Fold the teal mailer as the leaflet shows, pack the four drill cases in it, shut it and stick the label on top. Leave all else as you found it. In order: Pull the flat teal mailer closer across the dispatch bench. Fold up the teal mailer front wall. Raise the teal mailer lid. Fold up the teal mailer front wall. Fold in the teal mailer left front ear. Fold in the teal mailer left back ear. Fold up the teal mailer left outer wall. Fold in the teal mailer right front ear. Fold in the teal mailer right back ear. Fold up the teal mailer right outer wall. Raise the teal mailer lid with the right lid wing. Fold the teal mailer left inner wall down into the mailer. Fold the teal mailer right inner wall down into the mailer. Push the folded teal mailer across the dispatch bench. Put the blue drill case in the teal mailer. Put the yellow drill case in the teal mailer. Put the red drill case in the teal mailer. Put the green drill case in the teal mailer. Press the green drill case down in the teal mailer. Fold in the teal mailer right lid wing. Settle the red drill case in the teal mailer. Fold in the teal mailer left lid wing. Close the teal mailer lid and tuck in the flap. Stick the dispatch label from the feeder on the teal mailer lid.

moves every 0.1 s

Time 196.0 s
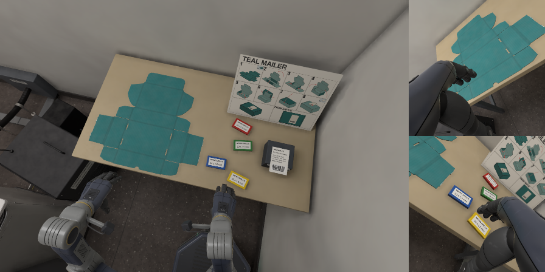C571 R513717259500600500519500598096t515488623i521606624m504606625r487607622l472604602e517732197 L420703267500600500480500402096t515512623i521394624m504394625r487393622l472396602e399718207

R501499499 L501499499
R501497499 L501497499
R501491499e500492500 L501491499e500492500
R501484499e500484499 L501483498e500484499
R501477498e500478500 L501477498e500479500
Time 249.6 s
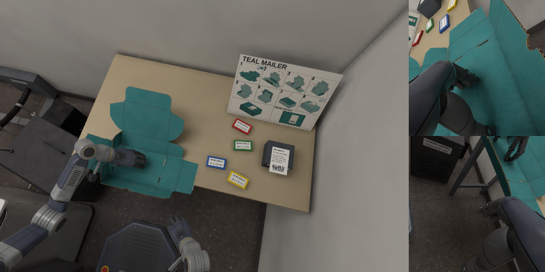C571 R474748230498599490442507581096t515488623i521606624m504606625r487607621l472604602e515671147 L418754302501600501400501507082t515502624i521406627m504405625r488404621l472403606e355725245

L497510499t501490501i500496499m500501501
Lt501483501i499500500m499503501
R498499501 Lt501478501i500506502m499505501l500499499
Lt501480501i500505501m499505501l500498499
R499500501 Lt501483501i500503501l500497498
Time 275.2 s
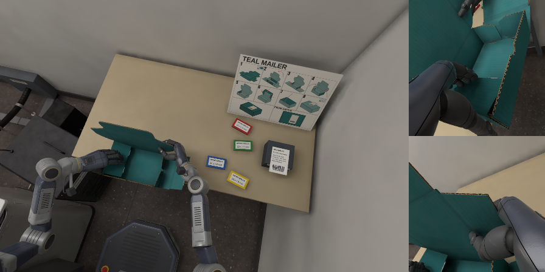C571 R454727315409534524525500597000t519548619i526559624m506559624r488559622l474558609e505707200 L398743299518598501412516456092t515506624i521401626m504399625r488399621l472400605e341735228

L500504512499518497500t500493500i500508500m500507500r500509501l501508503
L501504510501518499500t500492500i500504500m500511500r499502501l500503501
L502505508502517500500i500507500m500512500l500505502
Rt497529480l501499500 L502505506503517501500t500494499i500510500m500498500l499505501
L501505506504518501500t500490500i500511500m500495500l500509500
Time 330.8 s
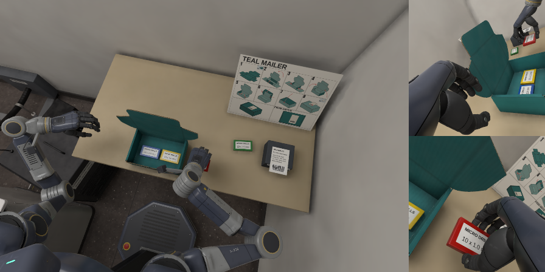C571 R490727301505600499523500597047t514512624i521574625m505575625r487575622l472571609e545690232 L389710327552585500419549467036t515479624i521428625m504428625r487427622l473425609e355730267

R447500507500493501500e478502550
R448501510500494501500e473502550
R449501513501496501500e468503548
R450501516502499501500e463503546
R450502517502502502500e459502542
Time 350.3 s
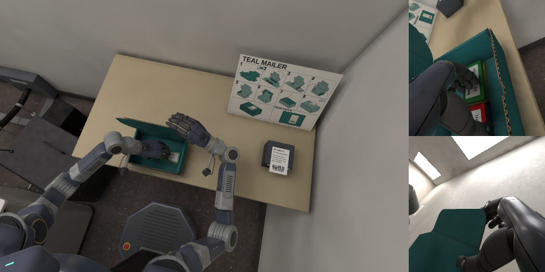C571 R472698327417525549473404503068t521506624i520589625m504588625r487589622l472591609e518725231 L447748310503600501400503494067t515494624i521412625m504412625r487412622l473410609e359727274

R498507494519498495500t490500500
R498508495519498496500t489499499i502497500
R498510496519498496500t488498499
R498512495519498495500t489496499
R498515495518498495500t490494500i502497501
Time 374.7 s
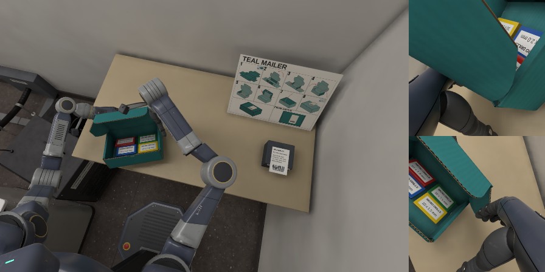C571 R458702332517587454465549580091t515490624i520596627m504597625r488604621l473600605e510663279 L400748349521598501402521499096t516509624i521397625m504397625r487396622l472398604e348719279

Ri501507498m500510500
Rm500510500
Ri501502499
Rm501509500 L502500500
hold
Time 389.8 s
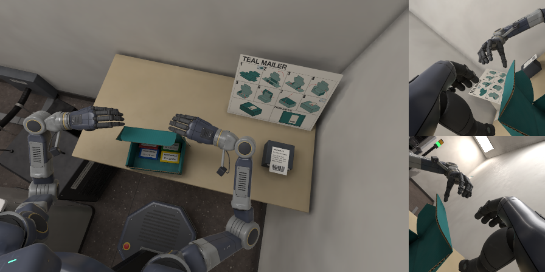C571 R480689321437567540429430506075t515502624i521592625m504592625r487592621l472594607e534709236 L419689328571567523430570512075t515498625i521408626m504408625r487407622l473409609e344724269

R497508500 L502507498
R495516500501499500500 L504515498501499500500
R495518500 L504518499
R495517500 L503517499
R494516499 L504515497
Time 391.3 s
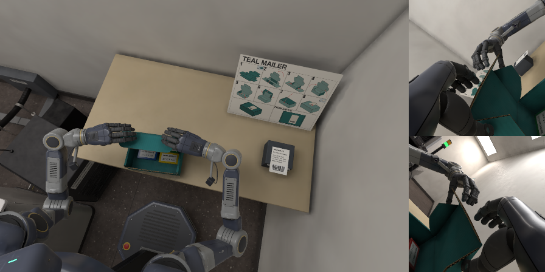C571 R471705314438564544428430501066t512507624i521587626m504589625r487589621l473590609e525722226 L426705319570565529430569515071t513496625i521411625m504410625r487413622l472411609e356735253

R497516480509499499500t503504500i499500500 L497515481509501499500t502493500i500502500m500502500l500501500
R497516481509499500500i500501500m500501500e482516478 L497515481509501499500i500503500r500502500l500501500
R497517482509499499500t504497500e481515479 L497516482509500499500t501496500i500504500m500503500r500502500l500502500
R497518482509500499500t504503500i501493500m500496500r500497500l500497500e477516480 L497517482510500499500t501496500i500506500m500503500r500503500l500503500
R498518482510500499500r500495500l500495500 L497517483510501499500t501496500m500504500r500504500l500503500
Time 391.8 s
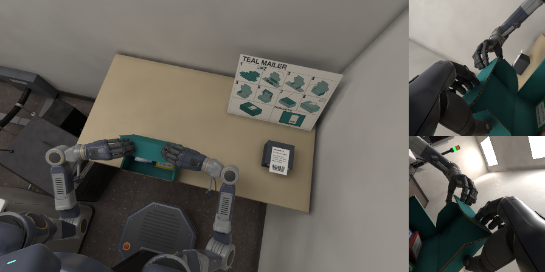C571 R470712305439556555427432489064t511511624i520589626m504590625r487586621l473587610e514731214 L424713309572557540431567528061t514490625i521415625m504413625r488416622l473415610e371740235

R497520483510499498500r500499500 L497517485510501499500t501494500i500503500m500504500r500504500l500503500
R496523485509499498500t509503501i500495500r501498500 L497518486510500499500t501494500i500503500m500504500r500504500l500504500
R496525487509499498500t511503501i500498500 L498519487510500499500t501502500i501500500m500501500r500498500l500498500
R500494503497500500500 L500495504497500500500
Ri500499500r500497500 L500486509t500504500i500498500
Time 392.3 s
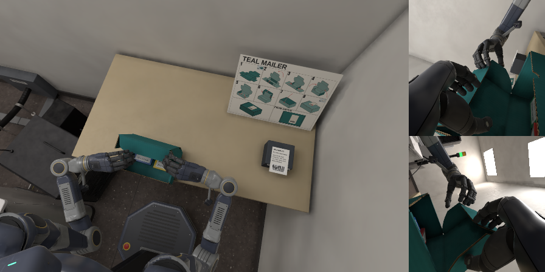C571 R470717300439549562427435480057t514514624i521583626m504587625r488586621l473583609e504736209 L424719304573550547433565536056t515488625i521418625m504417625r488418622l473415610e382740227

Rt502504500i500495500m500494500l500497500
Rt498504500r500499500 L499500499500500500500
Ri500495499m500494499l500497500
R500503498501500500500t498504499l500497500 L500501497501500500500
R498516492506500499500t499505499i500497499m500495499r500499500l500497500 L499511492507500500500
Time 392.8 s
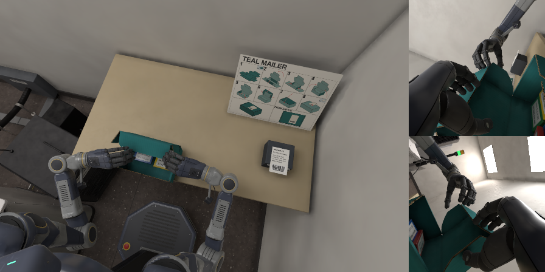C571 R470716301439551561427435481050t515517624i521579625m504584625r487584621l473580609e505735210 L424718305573551545432565535057t515489625i521417625m504417625r488417622l473415610e380740228

R496527486511501498500t501505499i500497500m500495500 L499521487511500499500
R496520489508500498500 L500515490508500499500
Rt502503500i500498500m501494500r500499500l500499500
Rt501501500i500499500m500498500r500499500l500505500
R499501500t500491501i500504500m500502500r500495500 L500500500
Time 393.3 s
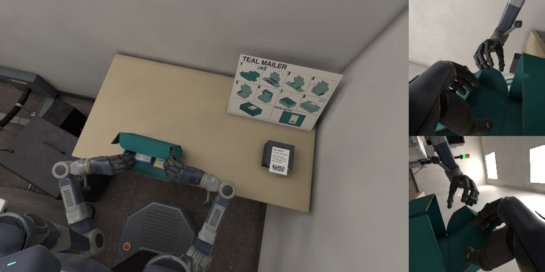C571 R469724297440545566426439474039t515523623i521575625m504578625r487585621l473579609e494738207 L423724302573545551433561542057t515489625i521417625m504417625r488417622l473415610e389738222

Rt500488501i500507501m500505500r501497500l500506500
R499499499500500500500l500504500 L499499499
Ri500503500
Rr500497501
hold
hold
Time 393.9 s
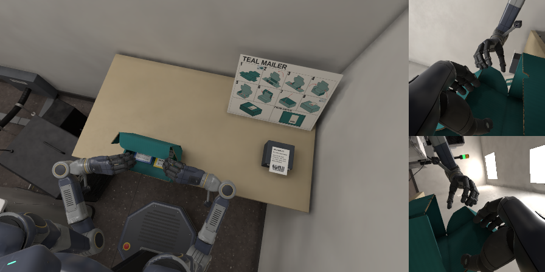C571 R469723297440544566426438474057t515511624i521582625m504583625r487585622l473586609e494738207 L423724302573545551433561542057t515489625i521417625m504417625r488417622l473415610e388738222

R499501501r500497500 L500501500
R499502501499500499500r500496500
R499499499500500500500 L499499499
R499498498
Rr501497499
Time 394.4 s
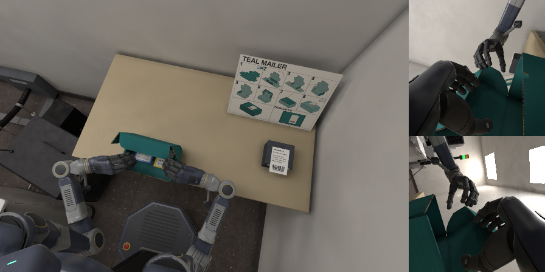C571 R469723297439544566426438474057t515511624i521583625m504583625r487584622l473586609e494739207 L423724302573545551433561542057t515489625i521417625m504417625r488417622l473415610e388738222

hold
Rr501497499
hold
R500501500 L500500499
R500502501499500499500r500496500
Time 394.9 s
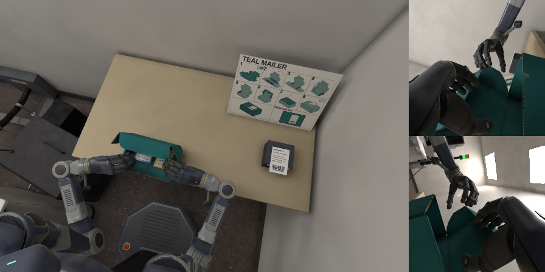C571 R469724297440544566426438474057t515511624i521583625m504583625r488584621l473586609e494739207 L423724302573545551433561542057t515489625i521417625m504417625r488417622l473415610e388738222

L500500500
L500500500
Rr500496500
hold
L498499497
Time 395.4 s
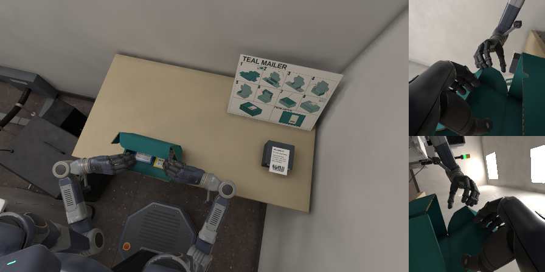C571 R469724297440545566425439474057t515511624i521583625m504583625r488584621l473586609e494738207 L424724302573545551433561542057t515489625i521417625m504417625r488417622l473415610e388738222

L492497490
R500500498 L482494485t500502500i500498500m500498500r500497500l500498500
R501497489r499496501 L467491494
R505493480t500496500i500504500m500504500r499500501l500504500 L455489505t500504500i500496500m500496500r500496500l500496499
R519485480499500500500m500505500r500505500 L449489511
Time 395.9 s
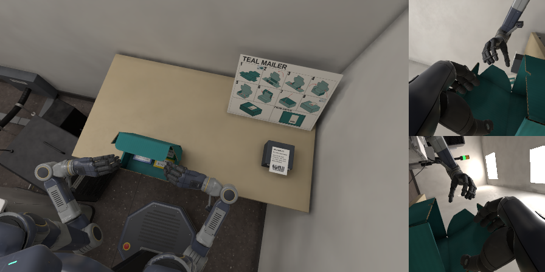C571 R471722292440545566425438474061t515509624i521585625m504585625r487582622l473589609e490739206 L407720300573545551433561542064t515492625i521414625m504414625r487413622l473411609e385739226

R532479485498501500500r500506499 L451488513499501500500t500504500i500496500m500496500r500496500
R531475497492502501500t500496500i500504500m500504500r500506499l500503499 L465482520494502501500
R522473508487504503500t500496500i500504500r500505500e546486501 L480476527488504502500t500504500i500497500m500497500r500497500l500498500
R513473515485505503500t500496500i500504500m500503500r500504500l500503499e542484505 L494475530485505503500
R507475518484506503500t500496500i500503500m500503500r500504500l500503499e535484510 L502475530484505503500t500503500i500497500m500497500r500497500l500497499
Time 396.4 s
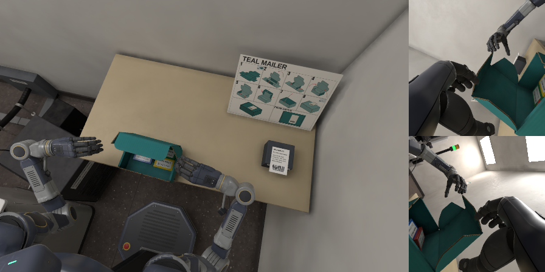C571 R484708294443557559426433493072t515503625i521591625m504590625r487591621l473593608e509733206 L394709314574557536433566534073t515497625i521409625m504409625r487409622l473408608e358738245

R505476518484506503500i500503500m500503500e532483512 L505475530483505503500e459478541
R503477518485506503500t500498500e529483513 L508476528484505503500t500502500i500498500m500498500r500498500l499497499
R494484517489505503500e519488513 L516483520488504502500
R483494515493503502500t500499500m500501500e508494511 L524492511492502501500l500499500
R476501512e499500509 L529500502496501500500
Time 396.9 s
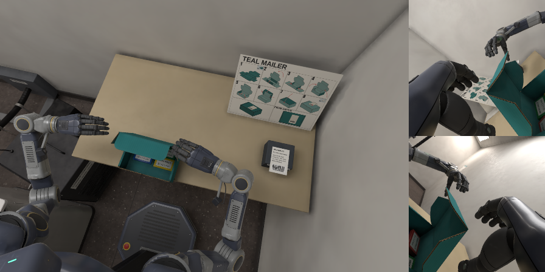C571 R481701304444567550430430514078t515500624i521593625m504593625r487593621l473594607e523726213 L403701324573566515432570523077t515499625i521407626m504407625r487407622l472405607e344727264

R475504509e494504507 L528504496
R483503504 L517503495
L505501497
hold
hold
R491505496502500500500t500498500i500502500m500502500r501503500l500502499 L508504491502499500500t500502500i500498500m500498500r500498500l500499499
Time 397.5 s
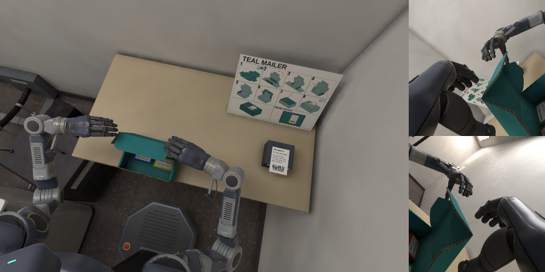C571 R475702306444566550430430514078t515500624i521593625m504593625r487593621l473594607e521727215 L409702323574566515433570523077t515499625i521407626m504407625r487407622l473405607e347729263

R481509493504500499500i500503500m500503500l500503499 L516507483504499499500t500503500i500497500m500497500r500497500l500498499
R479506494504499499500t500498500 L517506483504500499500
R483503497r500501500 L516504487503500499500l500500501
R486502502 L515502493l499500500
R488499504 L514500497499500500500
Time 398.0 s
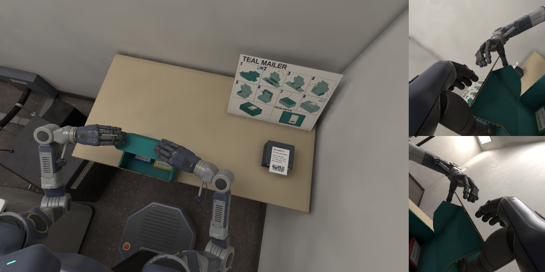C571 R465705305445564553429430510084t515497624i521596625m504596625r488596621l473597606e514731214 L418705317575564519433570526084t515503625i521404626m504404625r487404622l473404607e353734257

R489498504499500500500 L513499498l500498499
R490498504t500501500e505497505 L512499498499500500500t501499500l500497499
R493499502 L507499499
Rt500502500 L502499499500500500500t501498500
R499500499
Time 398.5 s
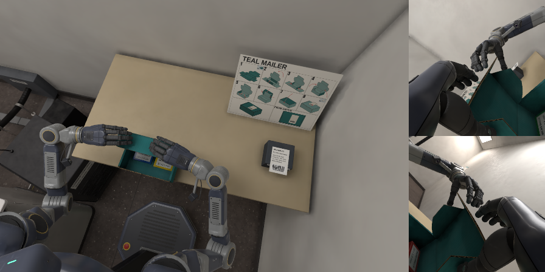C571 R462704307445565552429431511085t515496624i521596625m504596625r488596621l473597606e516730216 L423704317574565518433570525084t515504624i521404626m504404625r487404622l472403606e354734258

Rt500503500
R500501498i500496500m500495500r500496500l500498501 L500501498t501499500i500504500m500504500r500503499l500503501
R501506493503501500500t500502500i500495500r500495500l500497501 L497505495504501499500t500499500m500505500l500504502
R501510487507501499500i500495500m500495500r500495500l500494502 L494511490507501498500i500504500m500505500r500504500l500506502
R500512485508501498500i500495500m500495500r500495500l500498501 L493513488508500497500i500504500m500505500r500506500l500505502
